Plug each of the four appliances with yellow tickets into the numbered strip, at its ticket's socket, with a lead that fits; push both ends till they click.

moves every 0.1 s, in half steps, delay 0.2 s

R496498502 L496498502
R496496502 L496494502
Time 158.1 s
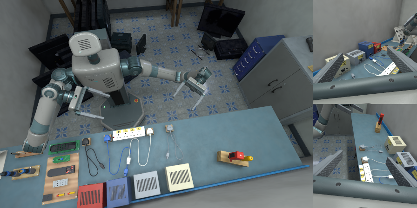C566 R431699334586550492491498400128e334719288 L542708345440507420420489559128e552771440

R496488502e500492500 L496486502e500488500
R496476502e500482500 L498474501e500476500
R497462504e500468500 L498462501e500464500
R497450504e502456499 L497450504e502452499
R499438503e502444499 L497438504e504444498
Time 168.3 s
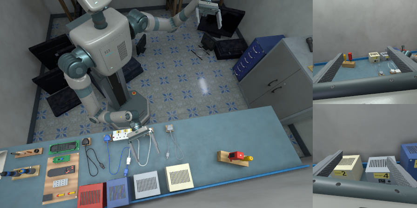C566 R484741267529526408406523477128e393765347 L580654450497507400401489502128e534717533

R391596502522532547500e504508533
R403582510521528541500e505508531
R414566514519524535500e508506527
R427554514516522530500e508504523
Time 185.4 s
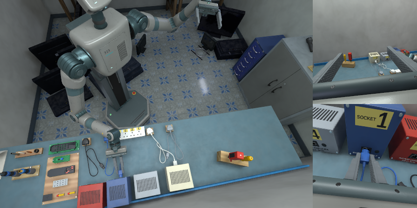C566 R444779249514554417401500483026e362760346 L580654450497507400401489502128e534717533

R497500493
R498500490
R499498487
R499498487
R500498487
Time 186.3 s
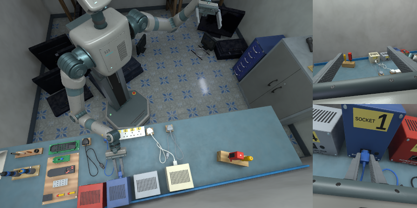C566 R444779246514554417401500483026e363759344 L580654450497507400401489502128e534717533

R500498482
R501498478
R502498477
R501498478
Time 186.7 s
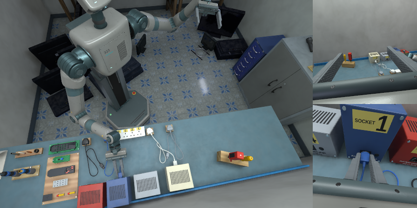C566 R444779244514555418401500483026e363759342 L580654450497507400401489502128e534717533

R502498475e509500491
R503498472
hold
hold
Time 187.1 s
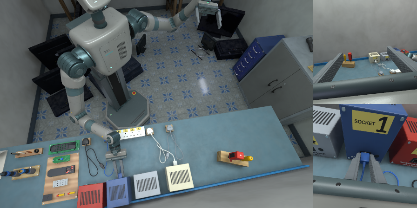C566 R444779244514555418401500483026e364759342 L580654451497507400401489502128e534717533

hold
R500498480
R500498487
R499498494498500501500
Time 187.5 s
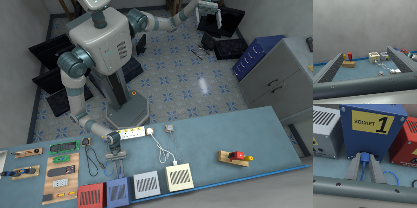C566 R444779244514555418401500483026e364759342 L580654450497507400401489502128e534717533

R499498498500500500515
R498498501
hold
hold
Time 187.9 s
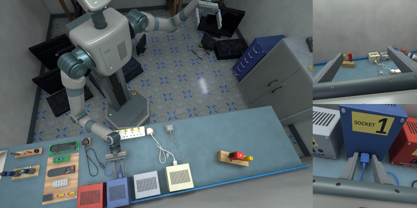C566 R445779243514555418401500483041e364759342 L580654449497507400401489502128e534717532

hold
hold
hold
hold
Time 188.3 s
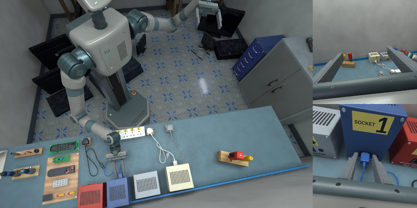C566 R444779244514555418401500483041e364759342 L580654450497507400401489502128e534717533

hold
hold
hold
R497490504
R494478511
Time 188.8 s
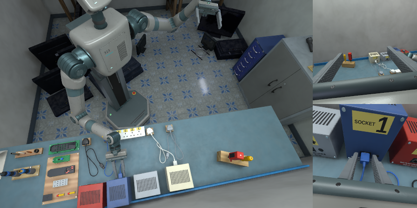C566 R444779244514555418401500483041e364759342 L580654450497507400401489502128e534717533

R483464521500496500500
R468456530500490500505
R437464536500480500500e395464511
R408478540500472500500
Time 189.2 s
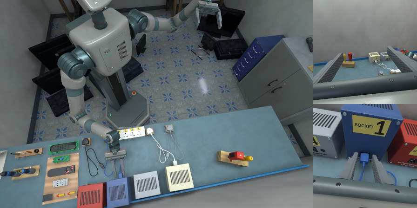C566 R442774247516555418402500480046e360758342 L580654450497507400401489502128e534717533

R387492542500464500500e310410529
R379498543500460500500e302390539
R378504541500458500500e310372542
R386510540500460500500
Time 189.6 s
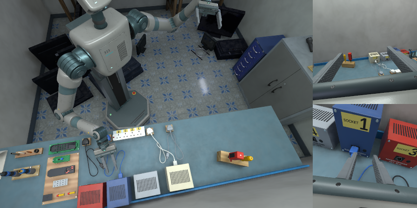C566 R427772253529555422407500465046e333746346 L580654450497507400401489502128e534717533

R409526531499468498500
R436544523499478498500
R462552513500488500500
R481546507500494500500
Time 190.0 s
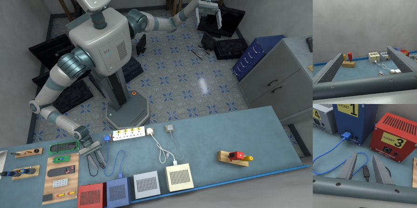C566 R411776258544555429415500447046e311728352 L580654450497507400401489502128e534717533

R493530503
R498516501
hold
hold
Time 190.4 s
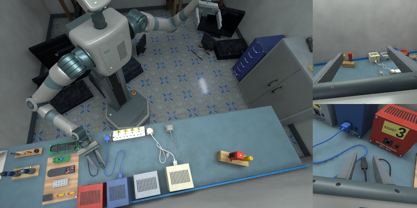C566 R409782259546555430417500445046e310727354 L580654450497507400401489502128e534717533

hold
R497504499
R497510499
R497520499
R498528501
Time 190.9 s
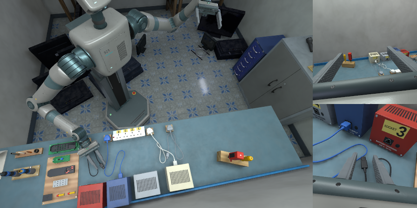C566 R409783259546555430417500445046e310728354 L580654450497507400401489502128e534717533

R498528501
R498524501e513518514
Re510514511
hold
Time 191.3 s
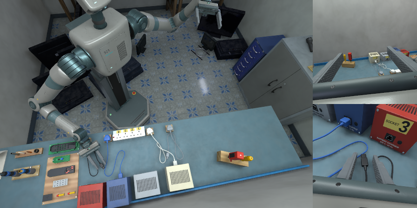C566 R409787259546555430417500445046e312730355 L580654450497507400401489502128e534717533

R496502500
hold
hold
R498502501500502500460
R498502501500502500460
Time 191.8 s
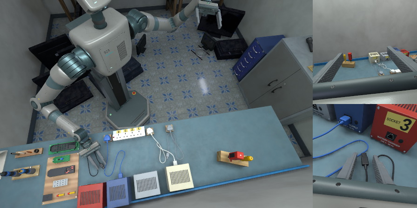C566 R409787259546555430417500445046e312731356 L580654450497507400401489502128e534717533

R497502499501500502465
hold
hold
R497500499500500500500
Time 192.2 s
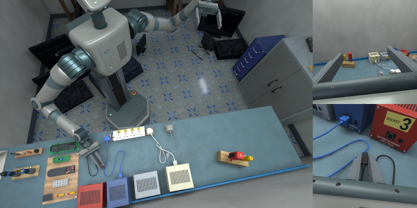C566 R409788259546555430416500445019e312731356 L580654450497507400401489502128e534717533

hold
hold
R498490501
R500478500
R506454499500502500500
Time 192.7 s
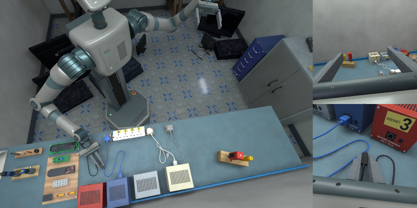C566 R409788259546555431416500445019e312731356 L580654450497507400401489502128e534717533

R516434501500504500500
R539416504500508500500
R563408504500512500500
R586408504499514498500e569558459
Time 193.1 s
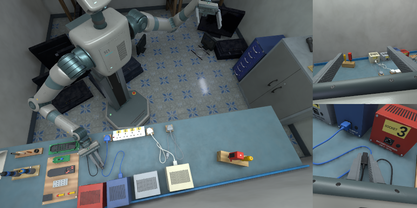C566 R411779259544556430415500447019e311729353 L580654450497507400401489502128e534717533

R602416506499516498500
R613430507499518498500
R623446509500518500500
R628464509500518500500e671598460
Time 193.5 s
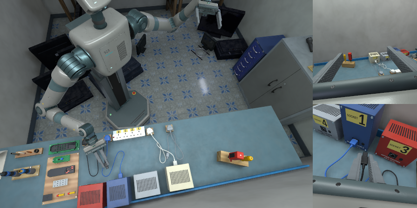C566 R426765260538555426411500454019e325740346 L580654450497507400401489502128e534717533

R632478509500516500500e683590472
R635492510500516500500
R635502510500516500500
R633518511500516500500
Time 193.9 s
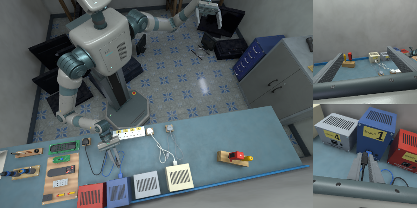C566 R447761261530555422407500463019e353755341 L580654450497507400401489502128e534717533

R629532511499518498500
R621548508501518497500e653532530
R609560507501516497500e633524535
R590562500500512500500
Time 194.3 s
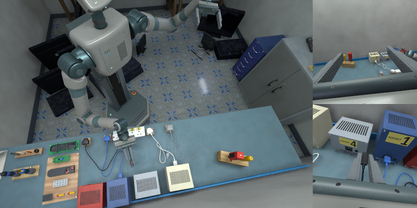C566 R469766263522555420404500473019e380763343 L580654450497507400401489502128e534717533

R571558491500510500500
R549544473
R532532461
R517522457
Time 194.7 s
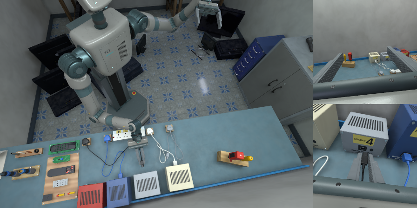C566 R482775262517555418402500480019e395764346 L580654450497507400401488502128e534717533

R507514464
R502506477
hold
hold
